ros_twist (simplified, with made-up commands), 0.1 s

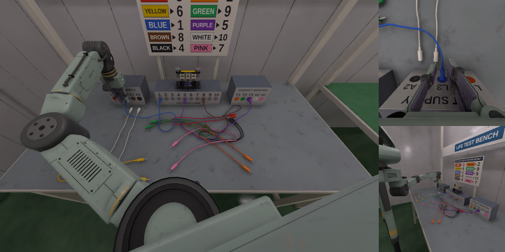R 849 149 72, 1 -1 -100, 30 95 -1, 24. Base. Head -18 52. Camera 228 -23 525, 59 -19 -79, -31 -95 0

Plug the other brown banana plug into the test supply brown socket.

twist: {linear: {x: -0.123, y: -0.070, z: 0.109}, angular: {x: 0.02, y: 0.03, z: 0.17}}
gripper: {position: 0.036}
cmd_vel: {linear: {x: 0.000, y: 0.000}, angular: {z: 0.00}}
head: {pan: 0.00, tilt: 0.00}
